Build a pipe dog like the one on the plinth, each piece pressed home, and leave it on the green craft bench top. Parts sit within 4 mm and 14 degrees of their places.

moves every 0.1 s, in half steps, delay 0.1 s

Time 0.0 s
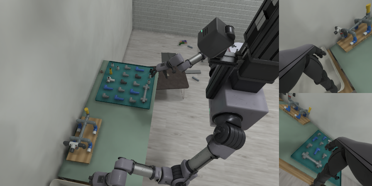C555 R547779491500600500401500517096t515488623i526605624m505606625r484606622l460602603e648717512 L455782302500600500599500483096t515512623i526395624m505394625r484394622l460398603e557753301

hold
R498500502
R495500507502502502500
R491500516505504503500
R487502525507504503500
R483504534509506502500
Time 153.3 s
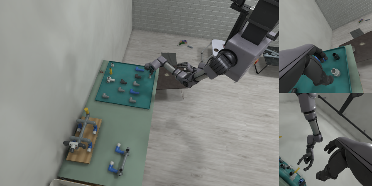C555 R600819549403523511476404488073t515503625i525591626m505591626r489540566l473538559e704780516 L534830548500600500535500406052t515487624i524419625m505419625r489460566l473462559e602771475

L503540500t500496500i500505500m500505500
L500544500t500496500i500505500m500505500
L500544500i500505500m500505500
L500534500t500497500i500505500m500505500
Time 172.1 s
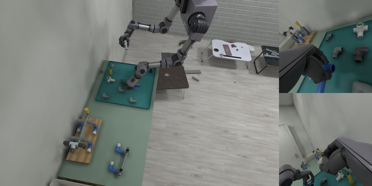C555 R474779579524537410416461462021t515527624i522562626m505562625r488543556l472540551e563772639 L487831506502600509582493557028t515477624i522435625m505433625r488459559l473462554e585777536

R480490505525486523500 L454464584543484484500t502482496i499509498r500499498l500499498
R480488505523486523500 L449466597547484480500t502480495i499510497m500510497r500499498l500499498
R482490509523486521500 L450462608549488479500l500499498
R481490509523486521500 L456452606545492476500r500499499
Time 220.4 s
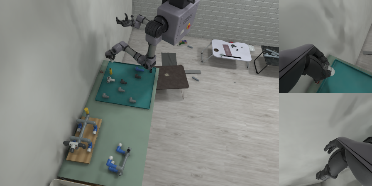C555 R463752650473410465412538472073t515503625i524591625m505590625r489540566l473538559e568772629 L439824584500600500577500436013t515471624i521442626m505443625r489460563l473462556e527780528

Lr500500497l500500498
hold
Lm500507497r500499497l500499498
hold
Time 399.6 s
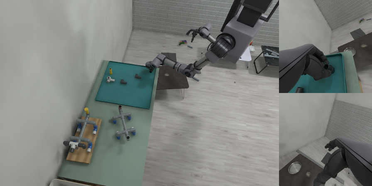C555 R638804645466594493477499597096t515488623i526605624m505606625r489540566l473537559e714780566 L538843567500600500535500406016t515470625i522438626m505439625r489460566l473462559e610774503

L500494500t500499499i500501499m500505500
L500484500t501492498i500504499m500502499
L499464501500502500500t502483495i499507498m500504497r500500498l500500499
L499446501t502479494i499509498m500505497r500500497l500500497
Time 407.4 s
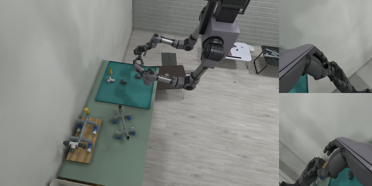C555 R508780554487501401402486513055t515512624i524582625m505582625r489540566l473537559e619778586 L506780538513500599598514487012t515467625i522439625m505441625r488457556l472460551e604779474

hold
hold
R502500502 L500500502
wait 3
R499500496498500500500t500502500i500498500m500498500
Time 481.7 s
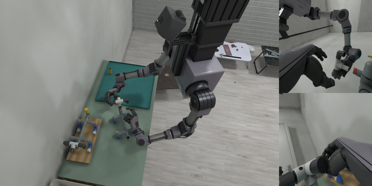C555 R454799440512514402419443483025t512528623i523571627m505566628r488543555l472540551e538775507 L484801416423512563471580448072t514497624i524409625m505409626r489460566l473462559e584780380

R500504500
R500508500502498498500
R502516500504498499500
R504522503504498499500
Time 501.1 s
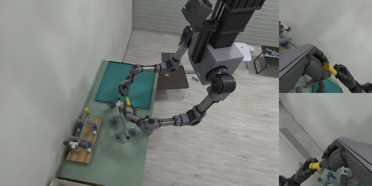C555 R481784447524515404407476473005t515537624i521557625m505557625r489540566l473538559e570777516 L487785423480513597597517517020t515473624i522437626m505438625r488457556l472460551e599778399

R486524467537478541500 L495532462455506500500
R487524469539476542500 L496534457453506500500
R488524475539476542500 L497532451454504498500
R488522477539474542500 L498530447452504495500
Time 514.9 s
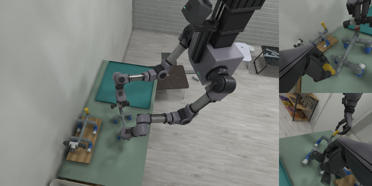C555 R476808445497600499527500404022t515530624i522567626m505567625r488542556l472539551e545759484 L487807379502600505597499476020t514474625i522438626m505439625r488457556l472460551e582771398

L500500500
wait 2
Rt501510498i500494499m500495499 L500502500t501488497i500506498m500505498
Rt500499500i500499500m500499500 Lt500499500i500501500m500501500
Ri500501500m500501500 Lt500501500i500499500m500499500
Li500499500m500499500
Rt500499500i500501500m500501500 L502500500t500500499i500499500m500499500
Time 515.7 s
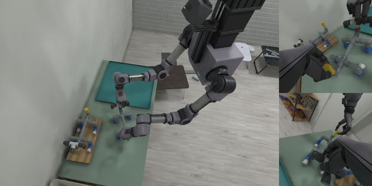C555 R476808445497600499527500404026t515528624i522569626m505569625r488542556l472539551e545759484 L486807378502600505597499476024t514476625i522437626m505437625r488457556l472460551e582771398

Rm500501500 Li500499500m500499500
R500496500t500494500i500504500m500505500 L500494500t500504500i501495500m500494500
R500488500t500491500i501508499m500509499r500499505l500499504 L500488500t500507500i501489499m500489500r500502504l500501504
R500470498t500488500i501511499m500511500r500498506l501498505 L498470500t501508500i501487499m500487500r500503506l501503505
R500454498t500488500i501511500m500511500r500498507l500498507 L498454500t501508500i501488500m500488500r500502507l501502506
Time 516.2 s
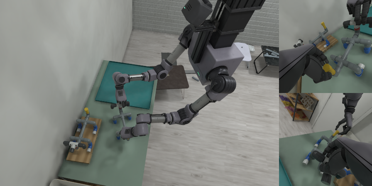C555 R476806445497600499527500404038t514521624i523574625m505575625r488541559l473539553e545759483 L487805378502600505597499476036t514480625i523429625m505430625r488458557l472461553e581771398

R502438498t500490500i501508500m500508500r500499505 L502436500t501509499i501490500m500490500r500501506l500501505
R508428501m500504500r500500504l500500503 L510428502t500508500i501493500m500492500r500501505
R520424504500500500500m500501500 L520426504t500505500l500500502
R528428505l500500501 L527428507i500498500l500500501
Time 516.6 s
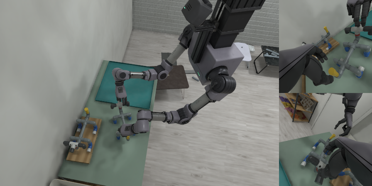C555 R477794445497600499527500404058t514511624i524584625m505585625r489540565l473537558e546758482 L487793379502600505597499476056t515489624i524418625m505418625r489460564l473462558e579770398

R533440506 L533438508
R523466506 L533454508
R512488502 L522474504
R502498500
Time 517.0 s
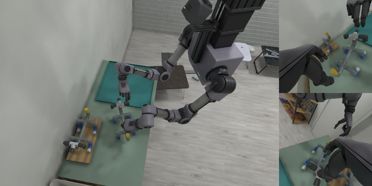C555 R483782446497600499526500404060t514510624i524584625m505584625r489540566l473537559e549759479 L495779380502600505597499476060t515491624i524416625m505416625r489460566l473462559e580771398

hold
L500500500
hold
hold
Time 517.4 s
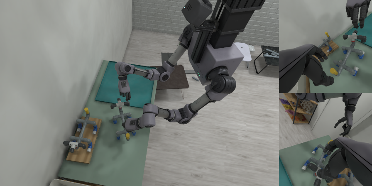C555 R483782446497600499527500404060t514510624i524584625m505584625r489540566l473537559e549759479 L495779380502600505597499476060t515491624i524416625m505416625r489460566l473462559e580771398

hold
hold
hold
hold
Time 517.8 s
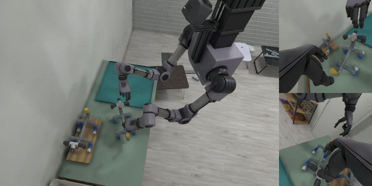C555 R483782446497600499527500404060t514510624i524584625m505584625r489540566l473537559e549759479 L495779380502600505597499476060t515491625i524416625m505416625r489460566l473462559e580771398

hold
hold
hold
hold
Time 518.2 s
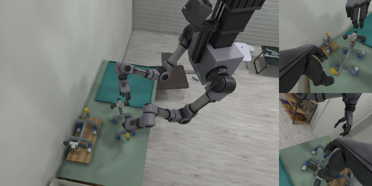C555 R483782446497600499527500404060t514510624i524584625m505584625r489540566l473537559e549759479 L495779380502600505597499476060t515491624i524416625m505416625r489460566l473462559e580771398

done
